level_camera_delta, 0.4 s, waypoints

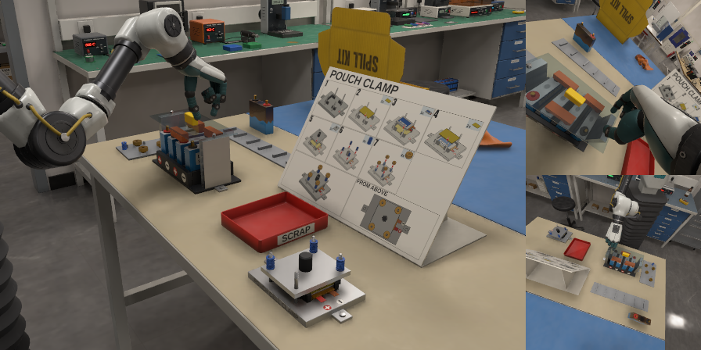R -133 338 1147, 0 100 -1, 77 1 64, 15, tips 15 26 125, 15 68 125, 7 43 74, -10 40 66, -22 39 60. Base. Camera 514, 0 40 92, 100 1 0

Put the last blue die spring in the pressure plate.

R438493587500445500499t500499500i500500500m500500500r500501499l500500500 B500500500
